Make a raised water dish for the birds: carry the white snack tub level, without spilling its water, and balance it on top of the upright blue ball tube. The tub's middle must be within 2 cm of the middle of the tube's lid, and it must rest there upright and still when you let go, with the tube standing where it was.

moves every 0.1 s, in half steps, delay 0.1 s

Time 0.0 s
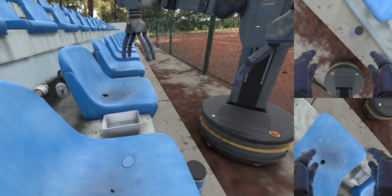C527 R487533441500600500578500438151t522413676i522587676m478587676r478413676e545460529 L585539334500600500422500562151t522588676i522412676m478412676r478588676e690485324

hold
Rt500498499i500503499m500503499r500497499
Rt500490494i500510495m500510495r500490495
Rt500480487i500520489m500520489r500480489
Rt500477483i500524485m500524485r500476485
Rt500483487i500520487m500520487r500480487
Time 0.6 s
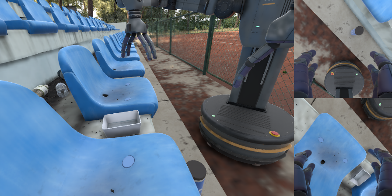C527 R487533441500600500578500438151t522394664i522604667m478604667r478396667e545460529 L585539334500600500422500562151t522588676i522412676m478412676r478588676e690485324

Rt500491491
hold
hold
Rt500502502i500500499m500500499r500500499 L502500500
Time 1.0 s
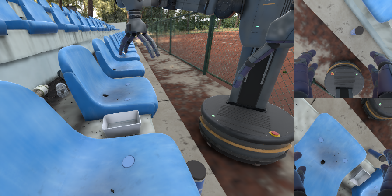C527 R487533441500600500578500438151t522385656i522616659m478616659r478384659e545460529 L585539334500600500422500562151t522588676i522412676m478412676r478588676e690485324

R504510502500498500500t500511510i500490505m500490505r500510505 L508500501
R508522505500494500500t500512511i500487507m500487507r500513507 L520500504
R515542509500490500500t500511509i500487508m500487508r500513508 L538500505
R523560512500486502500t500500499i500496502m500496502r500504502 L554498507
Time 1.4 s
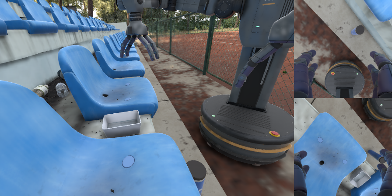C527 R488536441500600500580500440151t522396665i522606664m478606664r478394664e545461530 L588539335500600500422500562151t522588676i522412676m478412676r478588676e692486324

R524570504502482502500t500508503i500485507m500485507r500515507 L571498510
R519568494502480502500t500499499i500498501m500498501r500502501 L579500513
R512552483502482500500t500507504i500486506m500486506r500514506 L561502510
R504530476500486500500t500497500i500505499m500505499r500495499e486580495 L538500505
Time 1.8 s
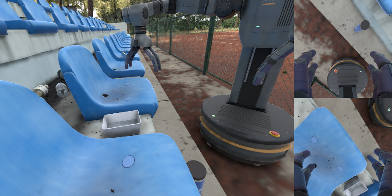C527 R493552441499600501589501454151t522400667i522596669m478596669r478404669e545469531 L605539337499600500422500562151t522588676i522412676m478412676r478588676e709486322

R498522478500490502500t500502501i500497502m500497502r500503502e490606495 L528500503
R498518478500490502500t500498500i500507497m500507497r500493497e495616488 L528500503
R495512467500490502500i500504498m500504498r500496498 L522500504
R492508457502490502500 L514498501
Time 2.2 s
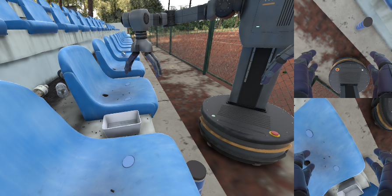C527 R492556435498600500592502461151t522400668i522598669m478598669r478402669e543493528 L610539338500600500422500562151t522588676i522412676m478412676r478588676e715486322

R490506451502490500500 L508500503
R488506451500490502500 L508500501
R485504438500486502500 L508500501
R481502422502482502500
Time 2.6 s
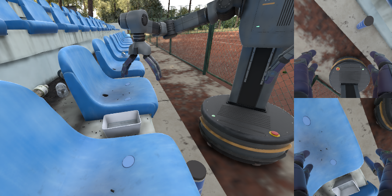C527 R489557423498600501595502469151t522399668i522600668m478600668r478400668e540507515 L612539338500600500422500562151t522588676i522412676m478412676r478588676e716486322

R478504408502480504500
R477504400500480504500
R475502397500478504500
R473502397500478504500
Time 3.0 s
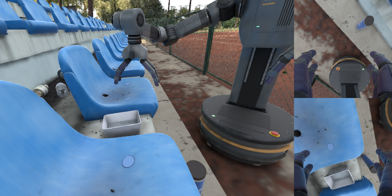C527 R484558402496600501599504485151t522399668i522600668m478600668r478400668e537513491 L612539338500600500422500562151t522588676i522412676m478412676r478588676e716486322

R473504397500478504500
R473506399498478504500
R471510401498478504500
R467518403498480504500
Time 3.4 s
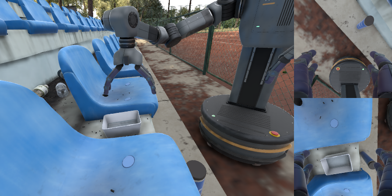C527 R478559379496600501600504503151t522399668i522600668m478600668r478400668e537510467 L612539338500600500422500562151t522588676i522412676m478412676r478588676e716486322

R466528415498480504500
R468538435497482506500
R471538461497486506500
R480532482498492504500
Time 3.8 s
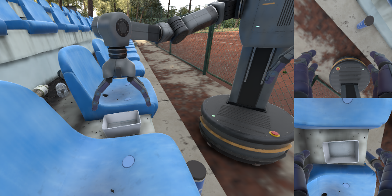C527 R472565364494600500599506515151t522399668i522600668m478600668r478400668e539505451 L612539338500600500422500562151t522588676i522412676m478412676r478588676e716486322

R486522497498496502500
hold
R498504502
hold
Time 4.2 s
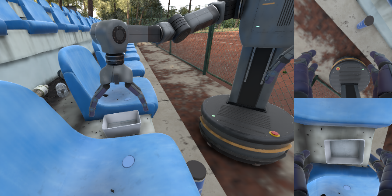C527 R469569363493600499598507518151t522399668i522600668m478600668r478400668e541503447 L612539338500600500422500562151t522588676i522412676m478412676r478588676e716486322

hold
R500506500
R500512500
R500524500
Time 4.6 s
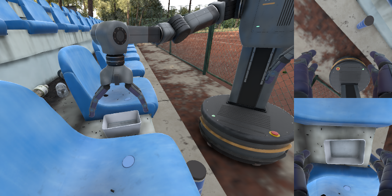C527 R469570363493600499598507518151t522399668i522600668m478600668r478400668e541503447 L612539338500600500422500562151t522588676i522412676m478412676r478588676e716486322

R500536500t500506504i500495503m500495503r500505503
R500548500t500507504
R500554500i500495503m500495503r500505503
R498548500t500500499i500499501m500499501r500501501
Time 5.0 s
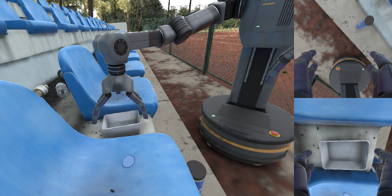C527 R469580363493600499598507518151t522406672i522596671m478596671r478404671e542505445 L612539338500600500422500562151t522588676i522412676m478412676r478588676e716486322

R500540500t500502501i500495502m500495502r500505502
R500526500t500498499i500499500m500499500r500501500
R500516500t500502501i500495502m500495502r500505502
R500506500t500501501i500500501m500500501r500500501
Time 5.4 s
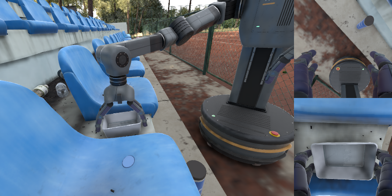C527 R469586363493600499598507518151t522405672i522593672m478593672r478407672e544506443 L612539338500600500422500562151t522588676i522412676m478412676r478588676e716486322

Rt500502501i500499501m500499501r500501501
Rt500505502i500494502m500494502r500506502
Rt500501501i500498501m500498501r500502501
Rt500504501i500494502m500494502r500506502
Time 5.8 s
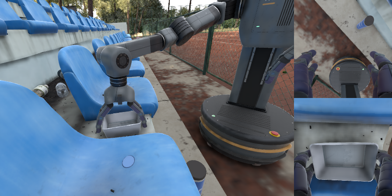C527 R469587363493600499598507518151t522409673i522589674m478589674r478411674e544506443 L612539338500600500422500562151t522588676i522412676m478412676r478588676e716486322

Rt500506502i500491503m500491503r500509503
Rt500512505i500484506m500484506r500515506
Rt500511505i500486506m500486506r500515506
hold
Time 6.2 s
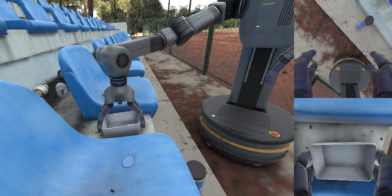C527 R469587363493600499598507518150t522414676i522584676m478584676r478414676e544506443 L612539338500600500422500562151t522588676i522412676m478412676r478588676e716486322

Rt500508503
R500496500
R500486500
R500466500
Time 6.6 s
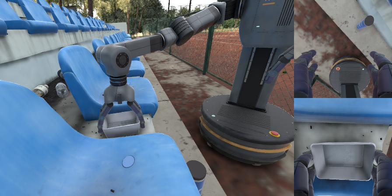C527 R469586363493600499598507518148t522416677i522582678m478583677r478417677e543506443 L612539338500600500422500562151t522588676i522412676m478412676r478588676e716486322

R500448500e495502516
R500434500e493496515
R500428500
R500430500
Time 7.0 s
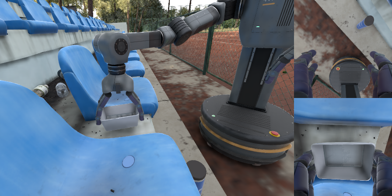C527 R469575363493600498598507518147t522416677i522582678m478582678r478417677e542506446 L612539338500600500422500562151t522588676i522412676m478412676r478588676e716486322

R502444500500500500500
R502464500
R500478500
hold
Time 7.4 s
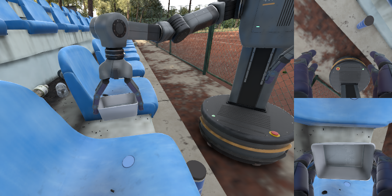C527 R469564363493600498598507518147t522416677i522582678m478582678r478417677e540503448 L612539338500600500422500562151t522588676i522412676m478412676r478588676e716486322

R500496500
hold
hold
R506498499500504500500
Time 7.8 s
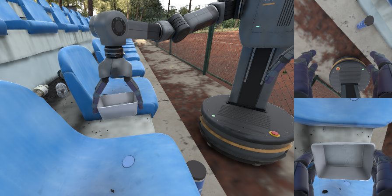C527 R469563363493600498598507518147t522416677i522582678m478582678r478418677e540502447 L612539338500600500422500562151t522588676i522412676m478412676r478588676e716486322

R514498497500510500500
R527498494500516500500
R541498490500522500500
R556498483500530500500
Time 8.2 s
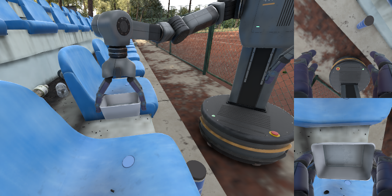C527 R475563362493600499600508506147t522416677i522582678m478582678r478418677e540506450 L612539338500600500422500562151t522588676i522412676m478412676r478588676e716486322

R568498478500534500500
R581500475500534498500
R591498474500534498500
R595498474500536498500e508520501
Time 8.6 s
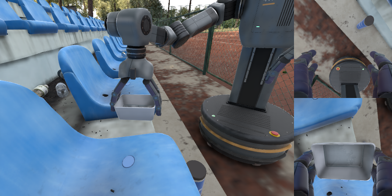C527 R490563357492600501598508483147t522416677i522582678m478582678r478418677e541510451 L612539338500600500422500562151t522588676i522412676m478412676r478588676e716486322

R595500472500536498500
R593498472500534498500e509510491
R595500472500534498500e507506489
R593502472502534500500e511508485
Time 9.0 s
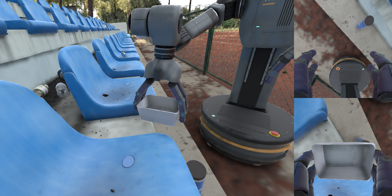C527 R513563350493600503588507454147t522416677i522582678m478582678r478418677e544515450 L612539338500600500422500562151t522588676i522412676m478412676r478588676e716486322

R593506470500534498500e510504481
R589512470500536498500e514506477
R581520471500536498500
R569530472500534498500
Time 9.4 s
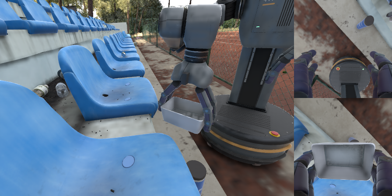C527 R531566345494600505575508434147t522416677i522582678m478582678r478418677e546516447 L612539338500600500422500562151t522588676i522412676m478412676r478588676e716486322

R552534475500534500500
R536540477500534500500
R524548480500534498500
R508556481498536500500
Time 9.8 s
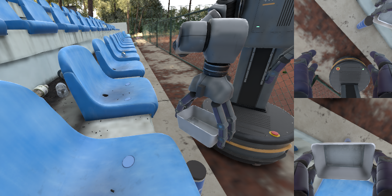C527 R542576339496600507552508415147t522416677i522582678m478582678r478418677e553521440 L612539338500600500422500562151t522588676i522412676m478412676r478588676e716486322

R496564482498536500500
R491576483500534500500
R489586483500530500500
R489582487498524500500
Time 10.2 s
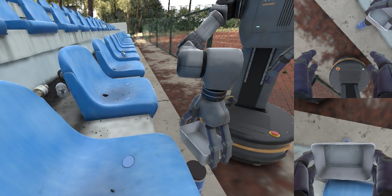C527 R541590335498600508530508405147t522416677i522582678m478582678r478418677e557523436 L612539338500600500422500562151t522588676i522412676m478412676r478588676e716486322

R491572491498518502500
R495558493498510502500
R496544496498504502500
R498528498
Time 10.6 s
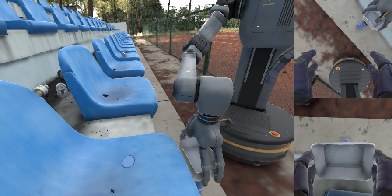C527 R540607333499600507518508402146t522416677i522582678m478582678r478418677e562525431 L612539338500600500422500562151t522588676i522412676m478412676r478588676e716486322

R498516500
R500506500
hold
hold
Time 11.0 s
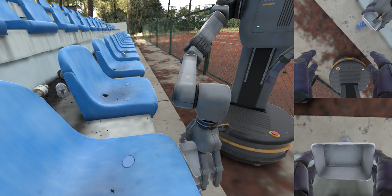C527 R539609333498600507518507402146t522416677i522582678m478582678r478418677e563526431 L612539338500600500422500562151t522588676i522412676m478412676r478588676e716486322

hold
R500502500
R500506500
R500508500
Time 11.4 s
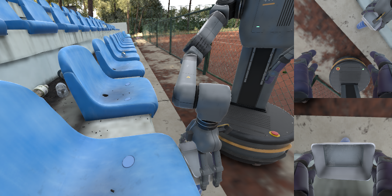C527 R539610333498600507518507402146t522416677i522582678m478582678r478418677e563526431 L612539338500600500422500562151t522588676i522412676m478412676r478588676e716486322

R500506498
R502504498
R502502500
R500504502
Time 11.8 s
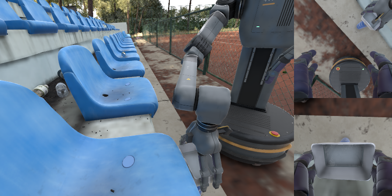C527 R540612333498600507518507402146t522416677i522582678m478582678r478418677e564526431 L612539338500600500422500562151t522588676i522412676m478412676r478588676e716486322

hold
R500498500
hold
hold
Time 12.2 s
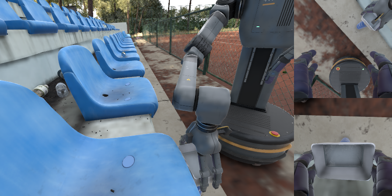C527 R539612333498600507518507402146t522416677i522582678m478582678r478418677e564526430 L612539338500600500422500562151t522588676i522412676m478412676r478588676e716486322

hold
hold
hold
R500500500i500493502m500493502r500508503
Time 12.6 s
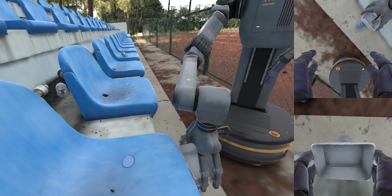C527 R539612333498600507518507402146t522416677i522582678m478582678r478418677e564526430 L612539338500600500422500562151t522588676i522412676m478412676r478588676e716486322

Rt500502501i500497501m500497501r500503501
Rt500499500i500501500m500501500r500499500
Rt500498500i500502500m500502500r500499500
Rt500498499i500502499m500502499r500498499
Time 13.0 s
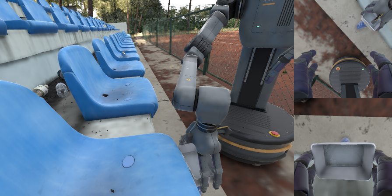C527 R539612333498600507518507402151t522414676i522585677m478585677r478415677e564526430 L612539338500600500422500562151t522588676i522412676m478412676r478588676e716486322

Rt500497499i500503499m500503499r500497499
Rt500488494i500511494m500511494r500489494
Rt500486492i500515491m500515491r500486492
Rt500491494i500512493m500512493r500489493
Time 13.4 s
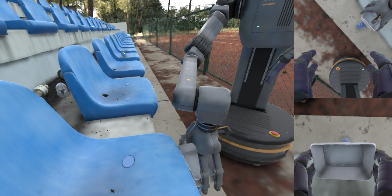C527 R539612333498600507518507402151t522403671i522594672m478594672r478406672e564526430 L612539338500600500422500562151t522588676i522412676m478412676r478588676e716486322

Rt500498498i500505497m500505497r500496497
Rt500502500
Rm500499501
hold
R500492500i500499500m500499500
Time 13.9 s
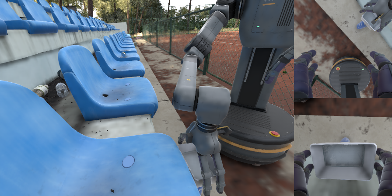C527 R539612333498600507518507402151t522402669i522599669m478599669r478401669e564526430 L612539338500600500422500562151t522588676i522412676m478412676r478588676e716486322

R500480500
R500460500
R500442500
R498422500
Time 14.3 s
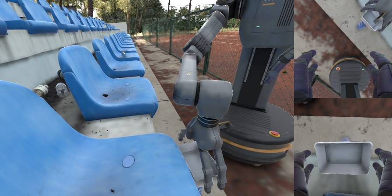C527 R539604333498600507518507402151t522402669i522598669m478598669r478401669e561525432 L612539338500600500422500562151t522588676i522412676m478412676r478588676e716486322

R500408500500500498500
R500410500
R498426502
R500448500
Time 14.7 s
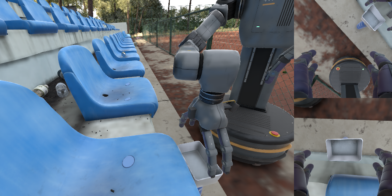C527 R539587333499600506518506402151t522402669i522598669m478598669r478401669e557522434 L612539338500600500422500562151t522588676i522412676m478412676r478588676e716486322

R500468500
R500484500
hold
hold
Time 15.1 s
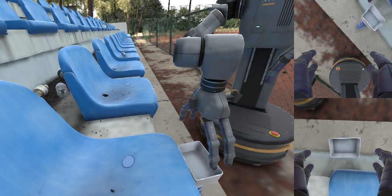C527 R539580333499600507518507402151t522402669i522598669m478598669r478401669e556520434 L612539338500600500422500562151t522588676i522412676m478412676r478588676e716486322

hold
hold
hold
hold
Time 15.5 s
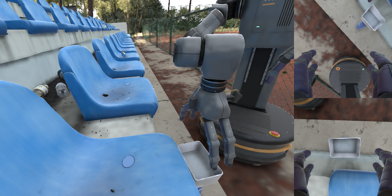C527 R539580333499600507518507402151t522402669i522598669m478598669r478401669e556519434 L612539338500600500422500562151t522588676i522412676m478412676r478588676e716486322

hold
hold
hold
hold
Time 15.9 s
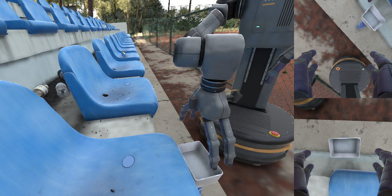C527 R539580333499600507518507402151t522402669i522598669m478598669r478401669e556519434 L612539338500600500422500562151t522588676i522412676m478412676r478588676e716486322

done
